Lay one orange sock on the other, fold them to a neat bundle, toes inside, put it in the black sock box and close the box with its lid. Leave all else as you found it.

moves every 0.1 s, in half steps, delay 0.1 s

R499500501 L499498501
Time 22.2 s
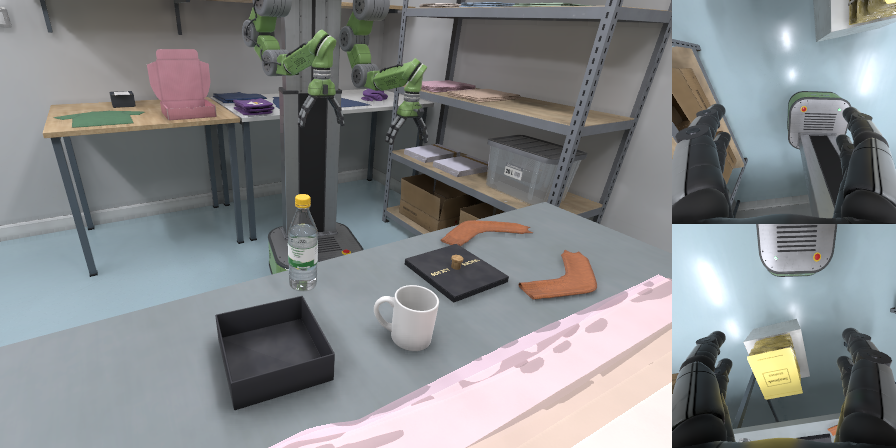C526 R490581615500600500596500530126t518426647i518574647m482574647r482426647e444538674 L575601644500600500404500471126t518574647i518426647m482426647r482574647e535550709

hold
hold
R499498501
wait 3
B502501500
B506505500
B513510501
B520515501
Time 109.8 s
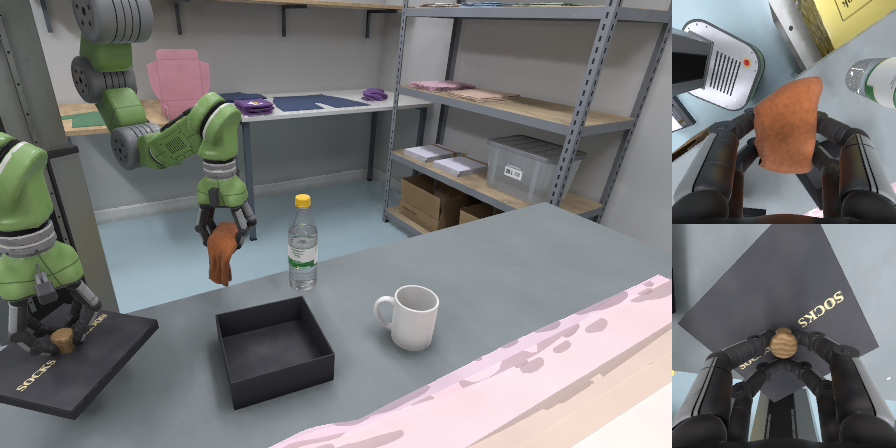C526 R403604364500600500425500434014t519485646i518515646m482505645r482495645e334556396 L446604433500600500599500488021t518522646i518485646m482484647r482515647e389567479

Ri502464479
Ri502464479
Ri502464479
Ri502464479
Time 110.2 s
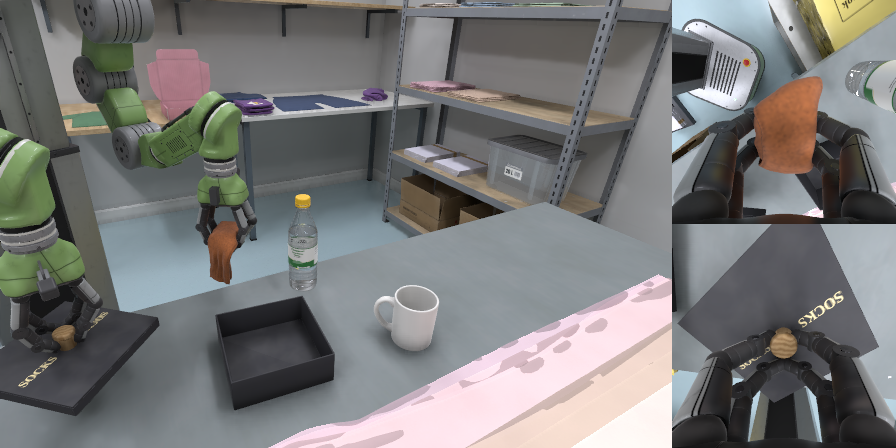C526 R403604365500600500425500434014t519485646i518515646m482505645r482495645e335556396 L446604434500600499599500488021t518522646i518485646m482484647r482515647e389567479

Ri502464479
Ri502464479
Ri502464479
Ri502464479
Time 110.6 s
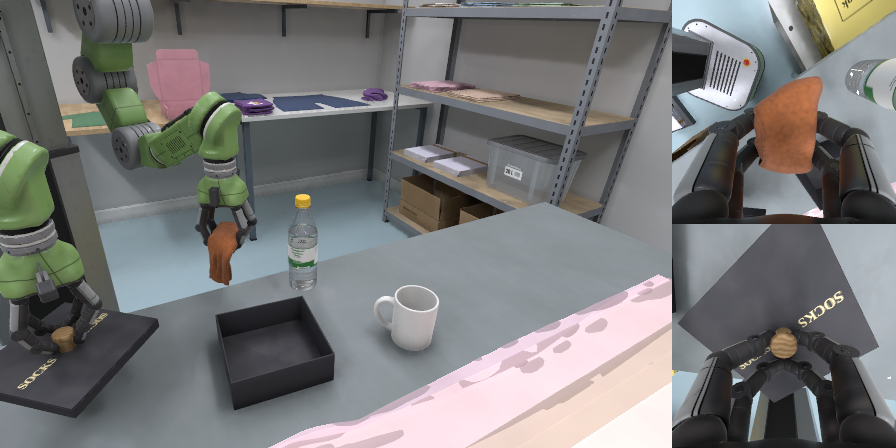C526 R403604364500600500425500434014t519485646i518515646m482505645r482495645e335556396 L446604434500600500599500488021t518522646i518485646m482484647r482515647e389567479

Ri502464479
Ri502464479 L500498500
Ri502464479 L507496493500494500500
Ri502464479 L515494484500486500500
Ri502464479 L527490470500478500500
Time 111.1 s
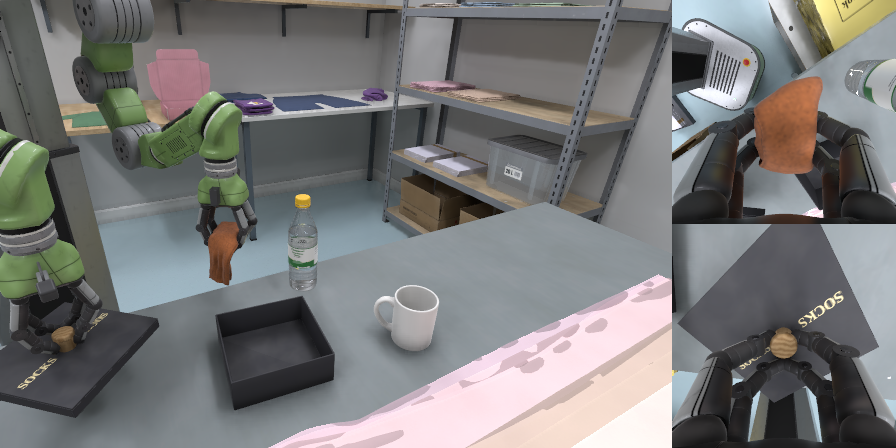C526 R403604364500600500425500434014t519485646i518515646m482505645r482495645e335556396 L447603433500600500599500490021t518522646i518485646m482484647r482515647e390567478

Ri502464479 L535486461500470500500
Ri502464479 L542484457500466500500
Ri502464479 L542484454499464499500
Ri502464479 L540484453499464499500
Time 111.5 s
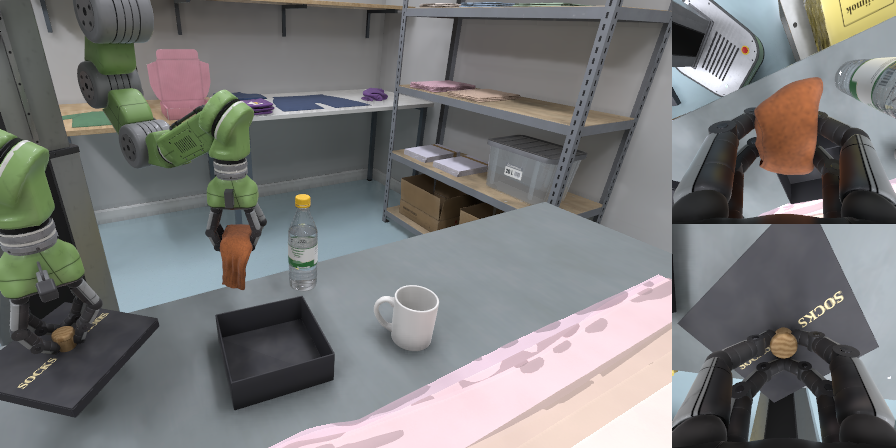C526 R403604364500600500425500434014t519485646i518515646m482505645r482495645e335556396 L453601427499600500600501507021t518522646i518485646m482484647r482515647e398563472

Ri502464479 L539486451501466499500
Ri502464479 L541488443506472500500
Ri502464479 L542490433511478502500
Ri502464479 L540494423517488505500
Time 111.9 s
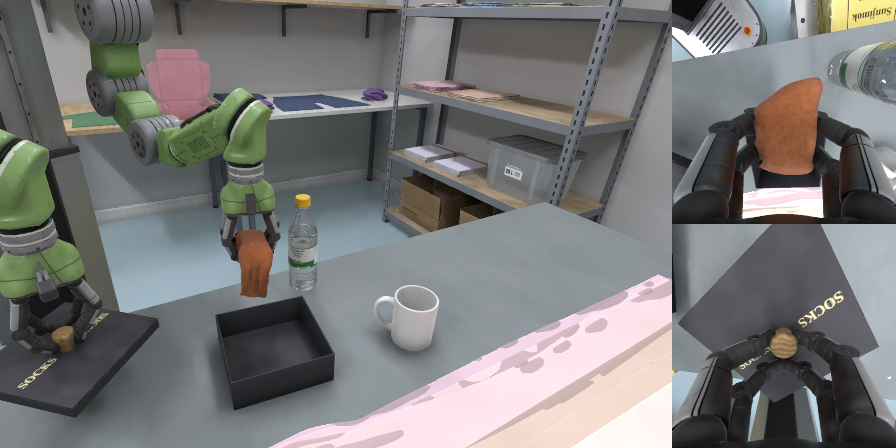C526 R403604364500600500425500434014t519485646i518515646m482505645r482495645e335556396 L463599415499600502594500533021t518522646i518485646m482484647r482515647e408558462

Ri502464479 L537498420520496507500
Ri502464479 L529498432519500506500
Ri502464479 L519498452513502504500
Ri502464479 L507498477506502503500
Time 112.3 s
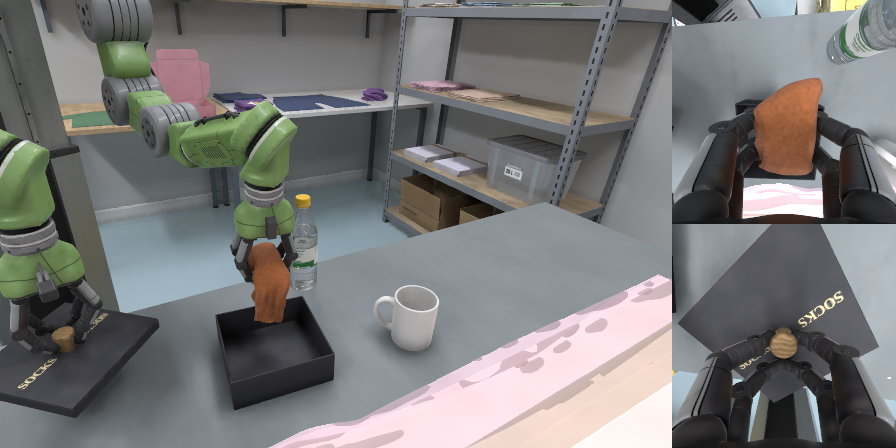C526 R403604364500600500425500434014t519485646i518515646m482505645r482495645e335556396 L470598401493599515592500539021t518522646i518485646m482484647r482515647e422548444

Ri502464479 L500498494
Ri502464479 L497498503499500499500
Ri502464479
Ri502464479
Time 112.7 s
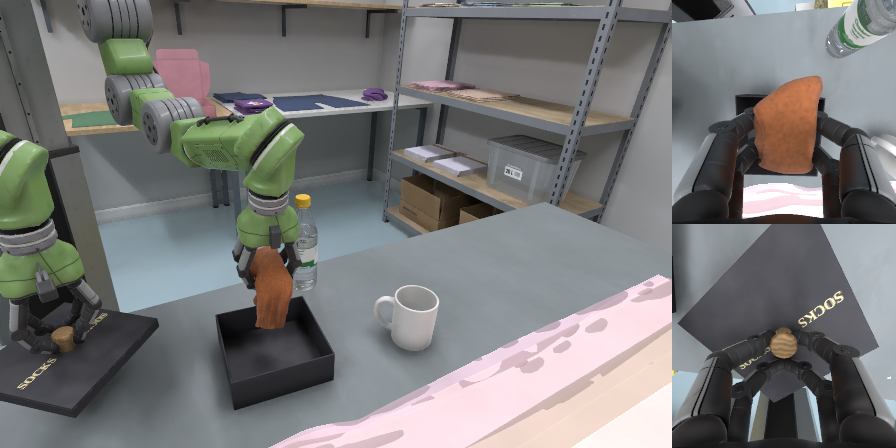C526 R403604364500600500425500434014t519485646i518515646m482505645r482495645e334556396 L472598396492598519592500538021t518522646i518485646m482484647r482515647e425545440

Ri502464479
Ri502464479
Ri502464479
Ri502464479e501502499 L496512499501500501500e501486496
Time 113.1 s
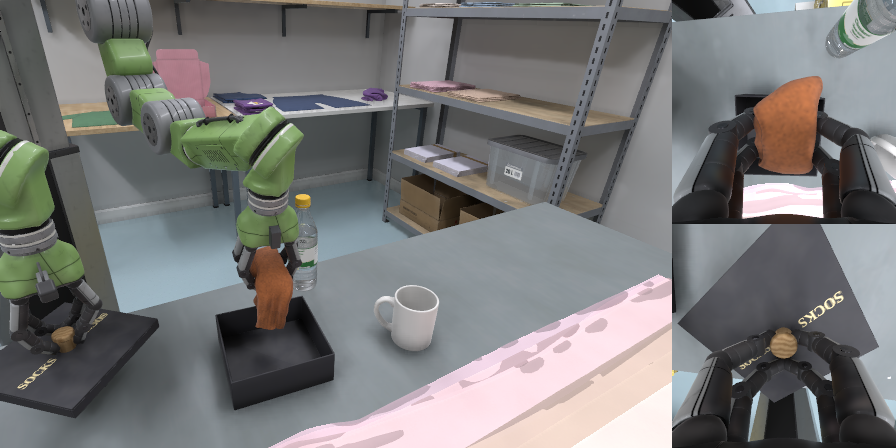C526 R403604364500600500425500434014t519485646i518515646m482505645r482495645e335556396 L472598396492598519592500539021t518522646i518485646m482484647r482515647e425546440

Ri502464479 L493528499504500501500
Ri502464479 L494544497507500501500
Ri502464479 L499556499506500503500
Ri502464479 L501554496
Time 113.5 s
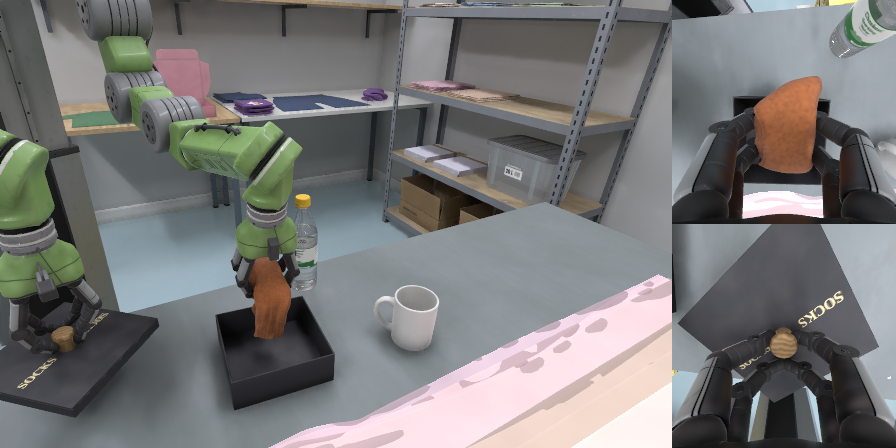C526 R403604364500600500425500434014t519485646i518515646m482505645r482495645e335556396 L471604396491597522592500538021t518522646i518485646m482484647r482515647e425545439

Ri502464479 L503550494
Ri502464479 L506538484
Ri502464479 L511530473
Ri502464479 L515522462497500497500
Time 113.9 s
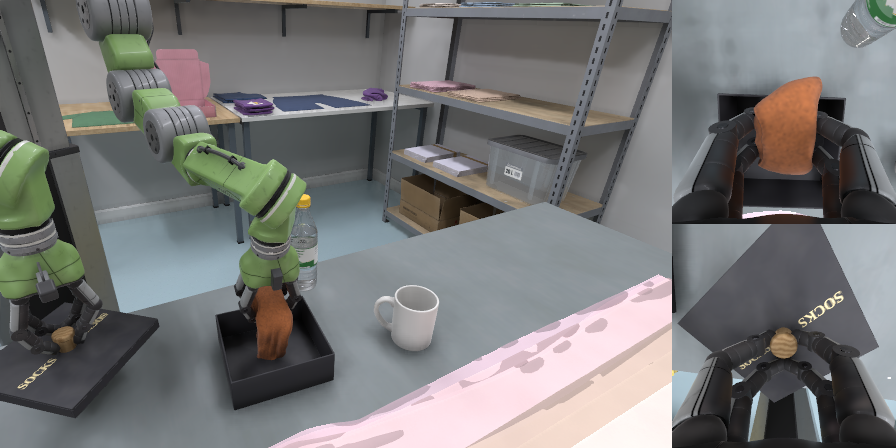C526 R403604364500600500425500434014t519485646i518515646m482505645r482495645e335556396 L472614394489597524592501539021t518522646i518485646m482484647r482515647e427548436

Ri502464479 L515518457493500496500
Ri502464479 L515518457485502492500
Ri502464479 L516522461480502490500
Ri502464479 L513526468477500490500
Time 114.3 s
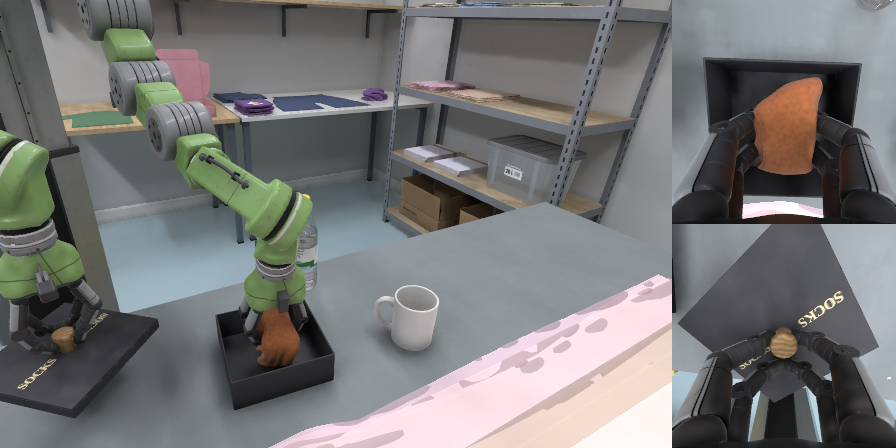C526 R403604364500600500425500434014t519485646i518515646m482505645r482495645e335556396 L476620385492598520592500538021t518522646i518485646m482484647r482515647e431546430

Ri502464479 L510528477477500490500
Ri502464478 L505530486478500491500
Ri502464478 L502528491483500492500
Rt499524488i502464479 L500518497488500495500
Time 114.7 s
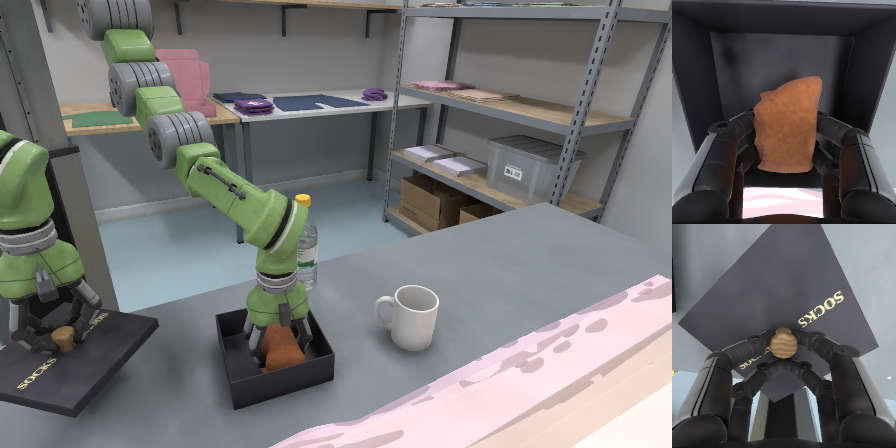C526 R403604364500600500425500434014t519485646i518515646m482505645r482495645e335556396 L479626379498600505592500538021t518522646i518485646m482484647r482515647e429551433

Ri502464479 L500506500
Ri502464479
Ri502464479
Ri502464479
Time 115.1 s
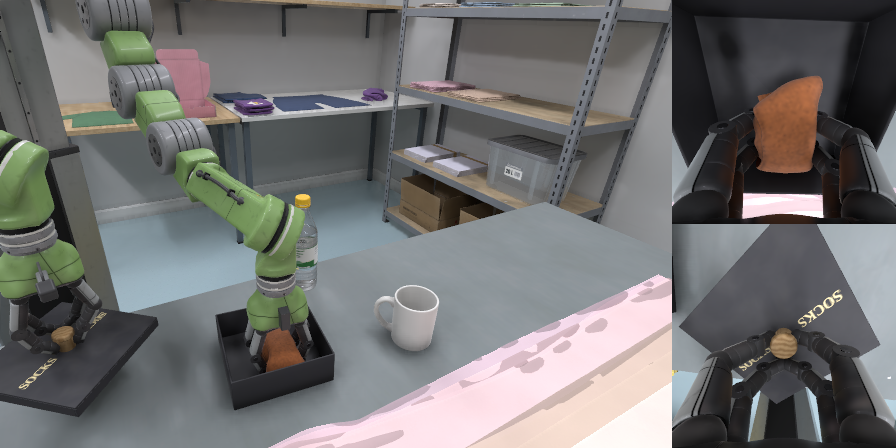C526 R403604364500600500425500434014t518485646i518515646m482505645r482495645e335556396 L479628378500600500593500538021t518522646i518485646m482484647r482515646e428554435

Ri502464479
Ri502464479 Lt500501500i500497500m500498499r500503500
Ri502464479 Lt500506500i500490500m500491500r500510500
Ri502464479 Lt500509500i500485500m500486500r500516500
Ri502464479 Li500486500m500487500r500515500
Ri502464479 Lr500513500
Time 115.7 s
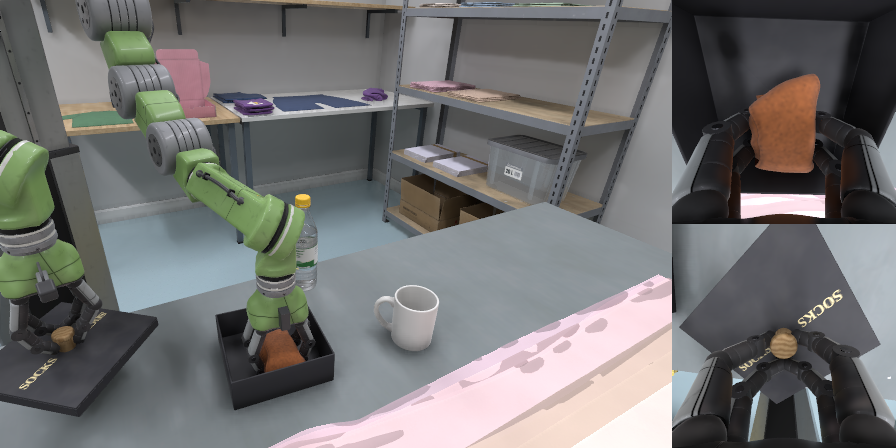C526 R403604364500600500425500434014t518485646i518515646m482505645r482495645e335556396 L479628378500600500592500538034t518527646i518478646m482477647r482522646e428554435

Ri502464479 Lm500496500r500506500
Ri502464479 Lr500501500
Ri502464479 Lt500502500i500497500m500497500r500501500
Ri502464479 Lt500508500i500492500m500492500r500506500
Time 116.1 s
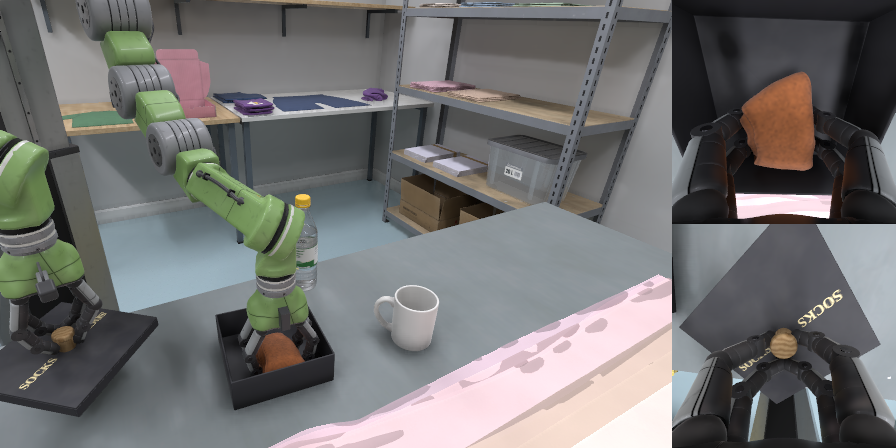C526 R403604364500600500425500434014t518485646i518515646m482505645r482495645e335556396 L479628378500600500592500538046t518531646i518469646m482469647r482533646e428554435

Ri502464479 Lt500510500i500490500m500490500r500509500
Ri501464479
Ri501464479
Ri501464479
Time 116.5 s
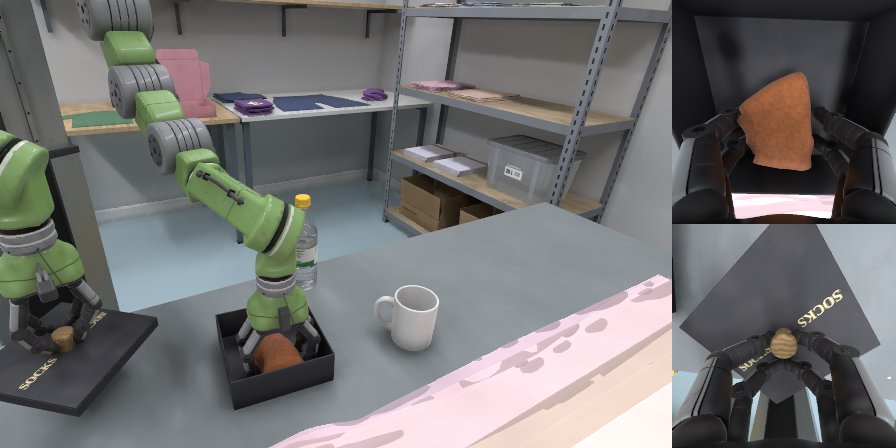C526 R403604364500600500425500434014t518485646i518515646m482505645r482495645e335556396 L479628378500600500592500538065t518541646i518460646m482460647r482540646e428554435

Ri501464479 Lt500501500i500498500m500498500r500502500
Lt500507500i500493500m500493500r500507500
Lt500510500i500490500m500490500r500510500
Li500492500r500508500
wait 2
